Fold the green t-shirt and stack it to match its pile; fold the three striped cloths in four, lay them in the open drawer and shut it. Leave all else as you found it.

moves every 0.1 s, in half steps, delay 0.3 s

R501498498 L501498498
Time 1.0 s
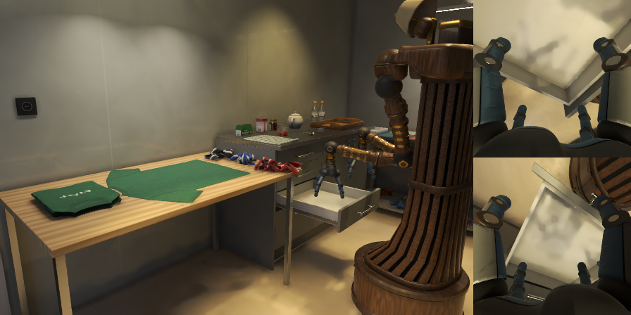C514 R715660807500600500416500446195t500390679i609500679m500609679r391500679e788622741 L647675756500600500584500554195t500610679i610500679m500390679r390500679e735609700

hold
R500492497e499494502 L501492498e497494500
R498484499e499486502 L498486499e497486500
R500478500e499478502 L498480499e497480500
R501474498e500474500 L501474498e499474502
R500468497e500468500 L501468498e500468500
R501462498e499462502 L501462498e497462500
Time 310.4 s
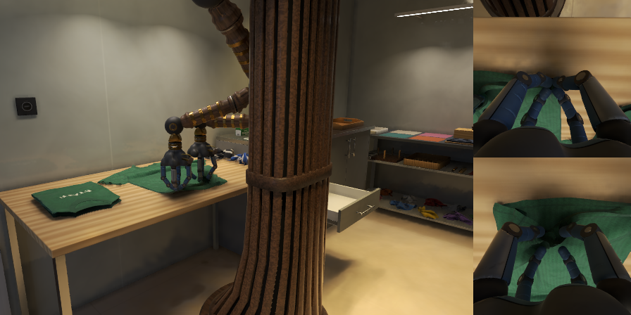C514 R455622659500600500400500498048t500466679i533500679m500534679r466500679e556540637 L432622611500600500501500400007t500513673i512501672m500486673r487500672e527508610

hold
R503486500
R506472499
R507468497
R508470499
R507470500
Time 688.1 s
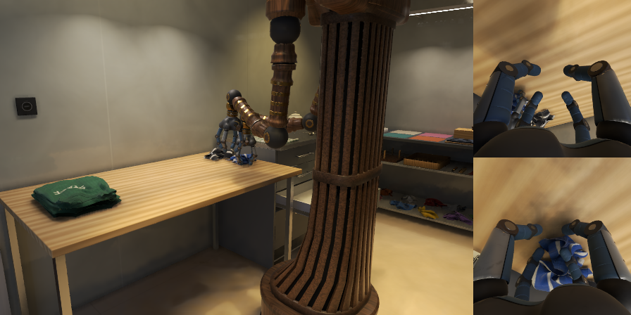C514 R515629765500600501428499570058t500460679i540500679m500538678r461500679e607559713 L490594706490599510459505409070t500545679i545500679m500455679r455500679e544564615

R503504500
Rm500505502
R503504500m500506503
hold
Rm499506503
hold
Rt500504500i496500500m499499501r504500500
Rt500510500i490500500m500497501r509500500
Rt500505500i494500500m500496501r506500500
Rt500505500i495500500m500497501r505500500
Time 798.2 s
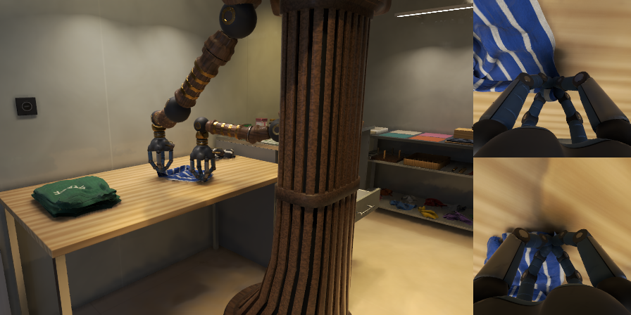C514 R456628671500600500410500456002t500489672i511501671m498510671r490498671e551559626 L398621690500600500506500400001t500511675i509502673m502490674r490503674e440532596

R505474496500506500500t500518487i472499478 L503484502499488502500
R505474496500506500500m502471477 L503482502500488500500
R505476496500506500500 L508484503500490500500
R506476495498504499500 L506484502500490500500
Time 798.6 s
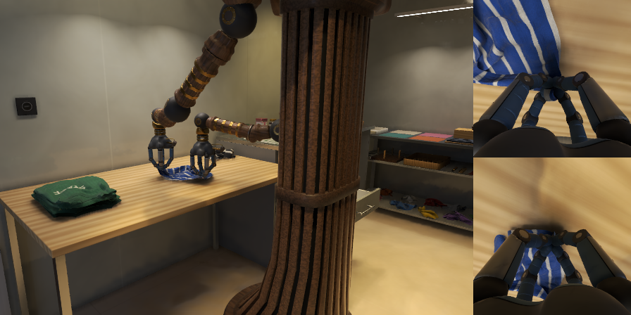C514 R457623670500600500409500458002t500489673i511500672m498510672r490498671e552559626 L398618691500600500513500401001t500511675i509502673m502490674r490503674e440532596

R505476496498504499500 L506482502500488500500
R505476496500506500500 L504484501500488500500
R504484498 L504488501
hold
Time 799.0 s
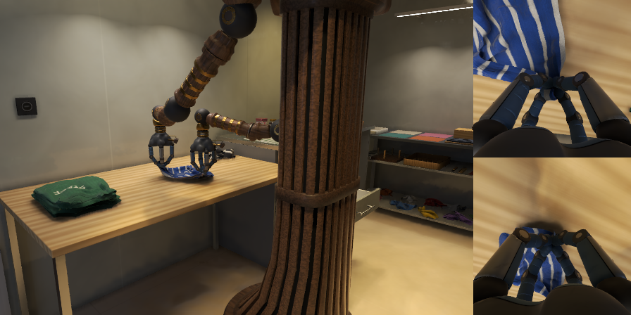C514 R458617669500600500407500463001t500488673i511500672m498509672r490498671e553559626 L399614691500600500523500403001t500511675i509502673m502490674r490503674e440532596

R503498500
hold
hold
hold
hold
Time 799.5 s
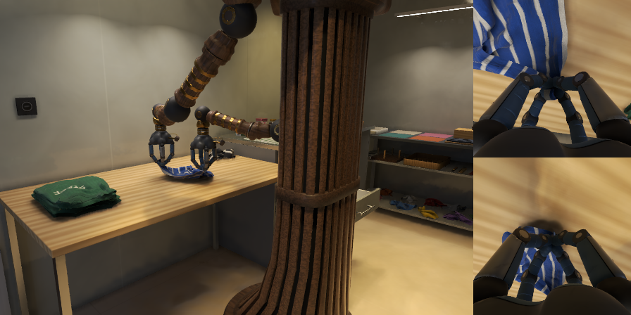C514 R458614668500600500406500465001t500488673i511500672m498509672r490498671e552559626 L399613692500600500527500404001t500511675i509502673m502490674r490503674e440532596

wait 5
L503498500
Le487488505
Le474480501
Le470476498
Le468472500
Le470472501
Le470470504
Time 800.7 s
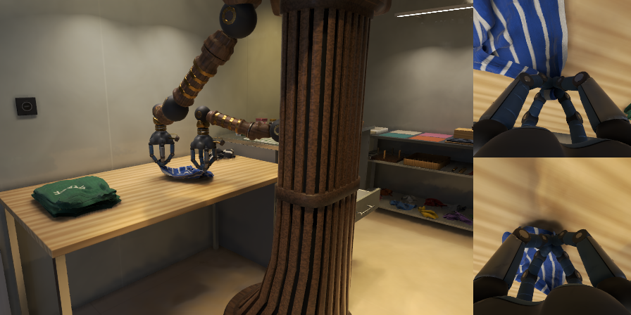C514 R458614668500600500406500465001t500488673i511500672m498509672r490498671e552559626 L399613692500600500527500404001t500511675i509502673m502490674r490503674e437530595

Le472470505
Le474468506
Le475468507
Le474466509
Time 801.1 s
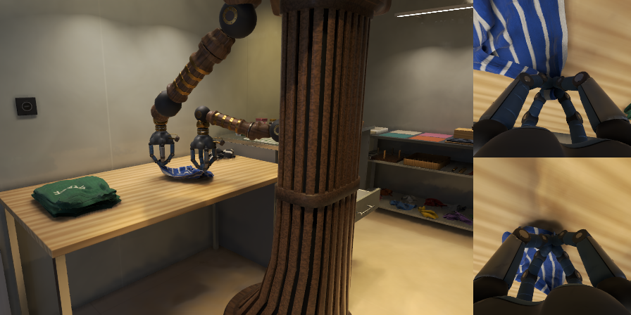C514 R458614668500600500406500465001t500488673i511500672m498509672r490498671e552559626 L399613692499600500527500404001t500511675i509502673m502490674r490503674e430525593

Le476466510
Le477466511
Le479464512
Le481462516
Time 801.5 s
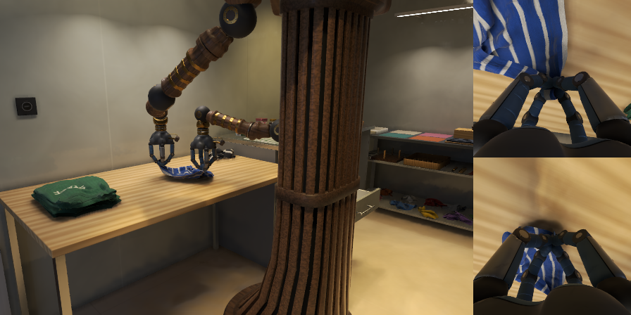C514 R458614668500600500406500465001t500488673i511500672m498509672r490498671e552559626 L399613692499600500527500404001t500511675i509502673m502490674r490503674e424519593

Le483462517
Le484464518
Le488464521
Le489462522
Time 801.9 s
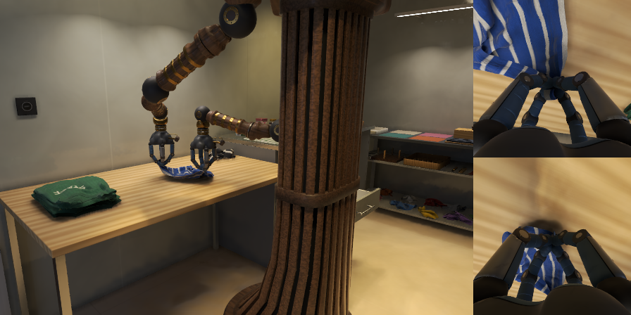C514 R458614668500600500406500465001t500488673i511500672m498509672r490498671e552559626 L399613692500600500527500404001t500511675i509502673m502490674r490503674e419511594

Le491462523
Le494464523
L503496500500498500500e495466524
R507490493500502503500 L508490499502490501500e494472513
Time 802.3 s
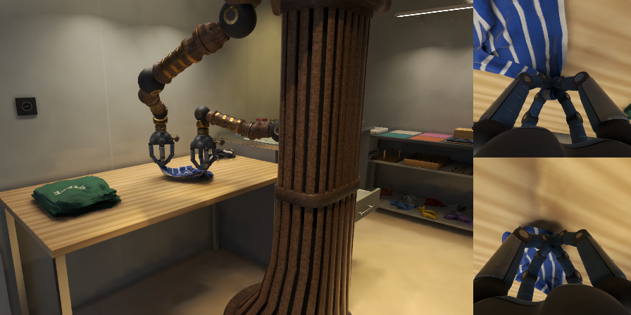C514 R458614668500600500406500465001t500488673i511500672m498509672r490498671e552559626 L399613692500600500527500404001t500511675i509502673m502490674r490503674e415502596

R512480484500506507500 L518480498502478504500
R515474479499508509500 L525472496503470507500
R517472480499508509500 L527472497503468507500
R515474479500508507500 L524474497503468507500
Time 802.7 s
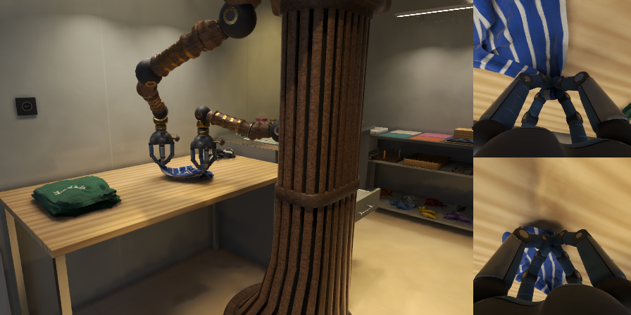C514 R458614668499600500406500465001t500488673i511500672m498509672r490498671e554559626 L399612692499600501530501405001t500511675i509502673m502490674r490503674e412494599

R514476480500508507500 L524476497503468507500e494486501
R512474479499508509500 L523476499503468507500e496486499
R515474479499508509500 L523474499503468507500e498490503
R515474479499508509500 L524474497503468507500e499492502
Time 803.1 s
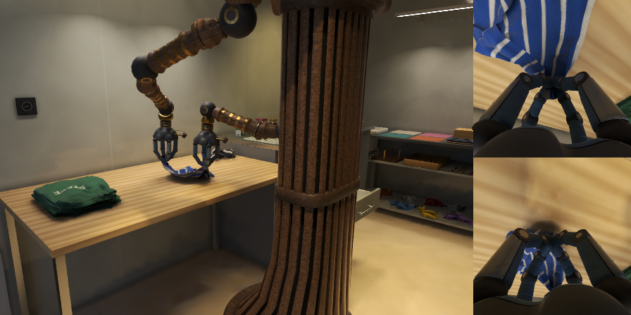C514 R461608663493600501404493471001t500488673i511500672m498509672r490498671e562561627 L404607691493600502552505415001t500511675i509502673m502490674r490503674e409491596

R515474479499508509500 L522474496503468507500e499492504
R514474480500508507500 L524474497504468505500e499492504
R513474478498508506500 L524474497503470507500
R515474479497508508500 L524476497503470507500
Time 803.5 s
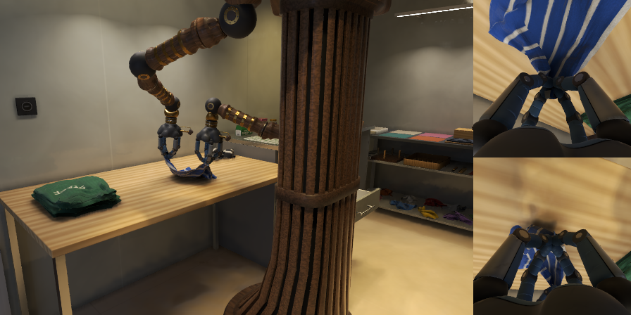C514 R463602659486599501403487477001t500488673i511500672m498509672r490498671e569563630 L409602691487599502571510431001t500511675i509502673m502490674r490503674e407488595

R514474480499508509500 L523476499503468507500
R515472479499506509500 L522472496504468508500
R517468480497504508500 L523468492506470509500e498488503
R518466481496504509500 L521466488507470510500e496486502
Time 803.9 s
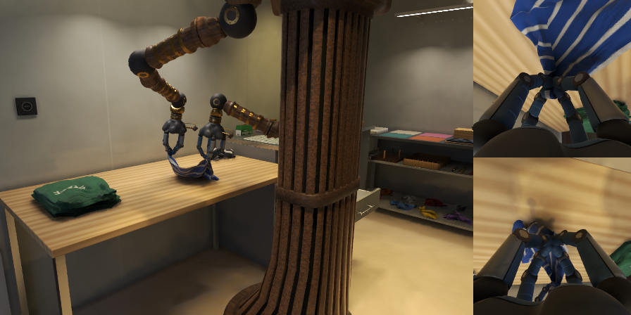C514 R466597654480598502403481484001t500488673i511500672m498509672r490498671e576564634 L413596690482598501585516450001t500511675i509502673m502490674r490503674e407486596

R518468481496502509500 L521464488506470509500e499492502
R517468480496502509500 L523466489506470509500e500496503
R516466482496502509500 L521466491507468510500e501494506
R516466482496502509500 L520466489507468510500e503496507
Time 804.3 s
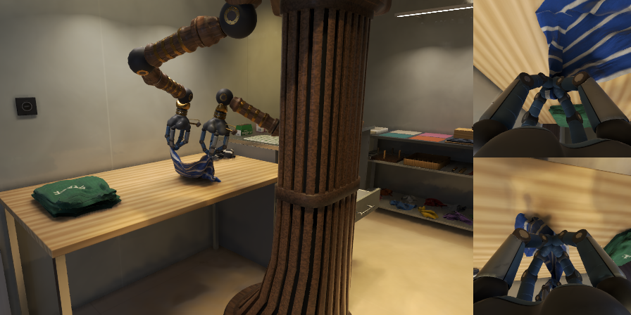C514 R469590650474596501404474489001t500488673i511500672m498509672r490498671e582565638 L417589689476597500593524473001t500511675i509502673m502490674r490503674e406483596

R517466480496502509500 L520466489506470509500e505496511
R517468480496502509500 L521468491506470509500e505498511
R518468481496502509500 L521466491507470510500e505498511
R518466481496504509500 L520466489507470510500e506498512
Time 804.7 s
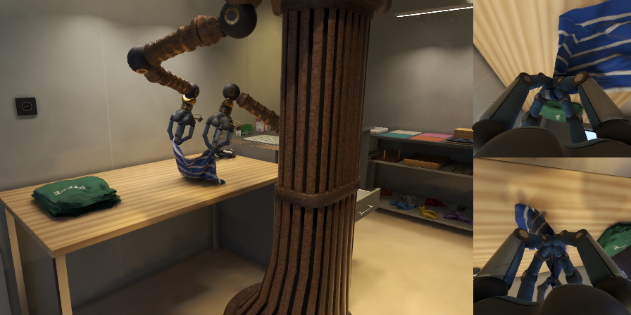C514 R472582646467594499406467491001t500488673i511500672m498509672r490498671e587564642 L421582687469595499595531498001t500511675i509502673m502490674r490503674e406482596

R517466480496504509500 L520466489506470509500e507496515
R517466480496502509500 L521466488506468509500
R517468480494502508500e517498517 L521466491507468510500
R515468479496502509500 L521466491507470510500r534497472
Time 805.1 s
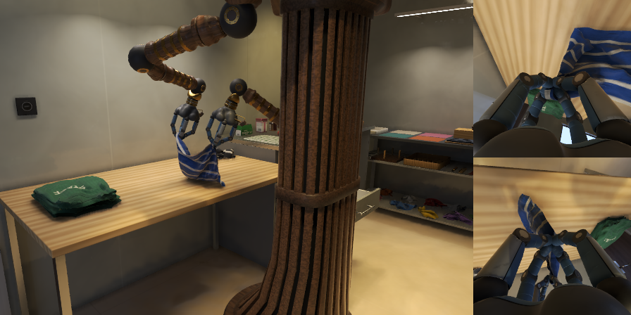C514 R475575641460592497409460494001t500489673i511500672m498509672r490498671e593564646 L425574684463593497590537522001t500511675i509502673m502490674r490503674e406481597

R517466480496502509500 L520466489506470509500
R517466480496502509500 L520466489506470509500e510488524
R517468480496502509500 L521468488505470511500e510480527
R512478486497502508500 L514476490504478508500e509490519
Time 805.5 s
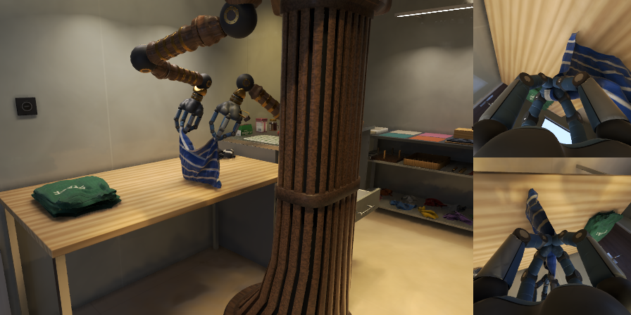C514 R478567637453588495412453498001t500489673i511500672m498509672r490498671e597563650 L429567682457590492579541545001t500511675i509501673m502490674r490503674e408481600

R505490493
L501498498
hold
R501500498
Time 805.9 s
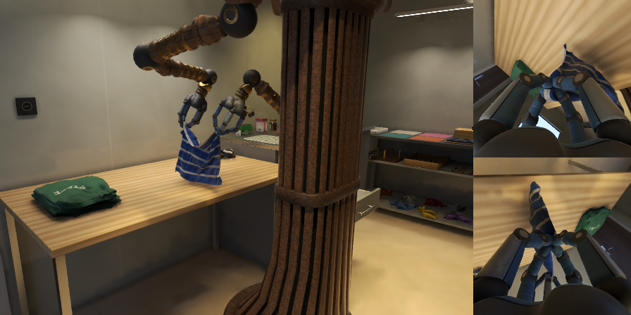C514 R481561633447585494415447501001t500489673i511500672m498509672r490498671e601562652 L433560680454588487565544562001t500511675i509501673m501490674r490503674e409479604

hold
hold
R502500497
hold
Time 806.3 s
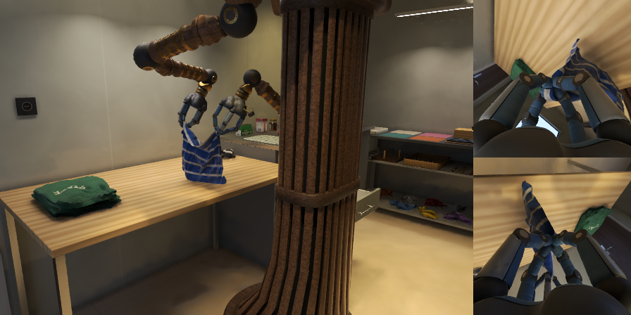C514 R481561633447585494415447501001t500489673i511500672m498509672r490498671e601562652 L433560680454588487565544562001t500511675i509501673m501490674r490503674e409479604

hold
hold
hold
Ri471500478
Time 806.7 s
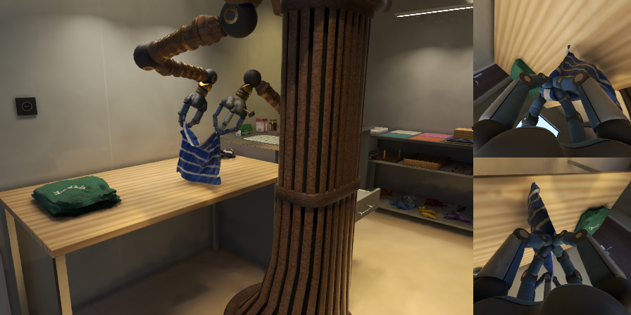C514 R481561633447585494415447501001t500489673i511500672m498509672r490498671e601562652 L433560680454588487565544562001t500511675i509501673m501490674r490503674e409479604

hold
hold
Rt500519487i471500477r529502478
hold
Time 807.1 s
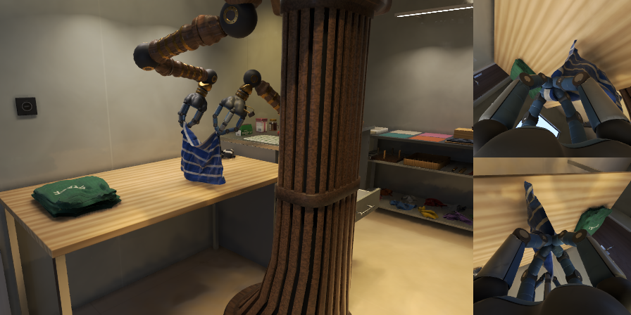C514 R481561633447585494415447501001t500489673i511500672m498509672r490498671e601562652 L433560680454588487565544562001t500511675i509501673m501490674r490503674e409479604

hold
Rt500519486m502471476r529502477
Rm502470476
hold
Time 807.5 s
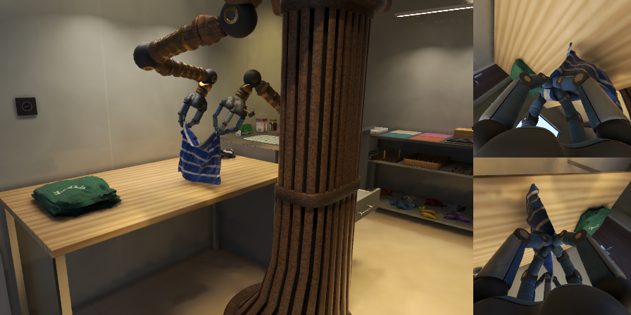C514 R481561633447585494415447501001t500489673i510500672m498510672r490498672e601562652 L433560680454588487565544562001t500511675i509501673m501490674r490503674e409479604

hold
hold
hold
hold
